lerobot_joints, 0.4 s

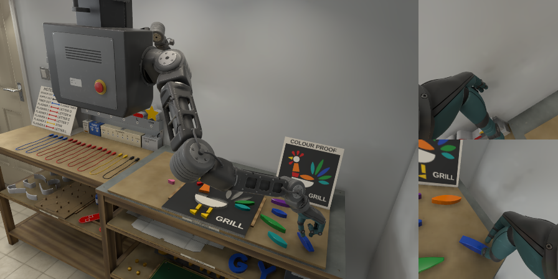R joints -48 29 47 86 36 -37 28, 127 -762 67, 0 -1 -100, 46 -89 1, 5, tips 15 33 124, 16 61 125, 6 44 75, -10 40 66. L joints 82 31 -67 110 53 -98 68, 540 61 481, 0 0 -100, -100 0 0, 96, tips 15 12 123, 21 -106 124, 4 -106 125, -13 -107 122. Torso joints 595. Base. Camera -760 -721 737, 85 35 -38, 41 -91 7
{"right_j1.pos": -47.7, "right_j2.pos": 28.9, "right_j3.pos": 46.9, "right_j4.pos": 85.6, "right_j5.pos": 35.8, "right_j6.pos": -37.1, "right_j7.pos": 27.7, "right_grip.pos": 5, "right_thumb_x.pos": 14.9, "right_thumb_y.pos": 32.5, "right_thumb_z.pos": 124.3, "right_index_x.pos": 16.0, "right_index_y.pos": 61.1, "right_index_z.pos": 125.2, "right_middle_x.pos": 6.0, "right_middle_y.pos": 43.8, "right_middle_z.pos": 74.8, "right_ring_x.pos": -9.8, "right_ring_y.pos": 40.0, "right_ring_z.pos": 66.2, "left_j1.pos": 81.8, "left_j2.pos": 31.1, "left_j3.pos": -67.3, "left_j4.pos": 109.6, "left_j5.pos": 53.1, "left_j6.pos": -98.1, "left_j7.pos": 67.9, "left_grip.pos": 100, "left_thumb_x.pos": 15.1, "left_thumb_y.pos": 12.0, "left_thumb_z.pos": 123.1, "left_index_x.pos": 21.1, "left_index_y.pos": -105.7, "left_index_z.pos": 124.2, "left_middle_x.pos": 4.0, "left_middle_y.pos": -106.2, "left_middle_z.pos": 125.3, "left_ring_x.pos": -12.5, "left_ring_y.pos": -106.9, "left_ring_z.pos": 121.6, "t1.pos": 595.0, "forward.pos": 0.0, "left.pos": 0.0, "turn_left.pos": 0.0}

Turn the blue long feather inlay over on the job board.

{"right_j1.pos": -48.1, "right_j2.pos": 29.4, "right_j3.pos": 46.2, "right_j4.pos": 85.0, "right_j5.pos": 36.9, "right_j6.pos": -35.9, "right_j7.pos": 26.8, "right_grip.pos": 5, "right_thumb_x.pos": 15.0, "right_thumb_y.pos": 32.0, "right_thumb_z.pos": 124.5, "right_index_x.pos": 15.9, "right_index_y.pos": 61.7, "right_index_z.pos": 125.3, "right_middle_x.pos": 5.9, "right_middle_y.pos": 43.7, "right_middle_z.pos": 74.9, "right_ring_x.pos": -9.8, "right_ring_y.pos": 39.9, "right_ring_z.pos": 66.4, "left_j1.pos": 81.7, "left_j2.pos": 31.1, "left_j3.pos": -67.3, "left_j4.pos": 109.6, "left_j5.pos": 53.0, "left_j6.pos": -98.0, "left_j7.pos": 67.9, "left_grip.pos": 100, "left_thumb_x.pos": 15.1, "left_thumb_y.pos": 12.0, "left_thumb_z.pos": 123.1, "left_index_x.pos": 21.1, "left_index_y.pos": -105.7, "left_index_z.pos": 124.2, "left_middle_x.pos": 4.0, "left_middle_y.pos": -106.2, "left_middle_z.pos": 125.3, "left_ring_x.pos": -12.5, "left_ring_y.pos": -106.9, "left_ring_z.pos": 121.6, "t1.pos": 595.6, "forward.pos": 0.0, "left.pos": 0.2, "turn_left.pos": 0.0}
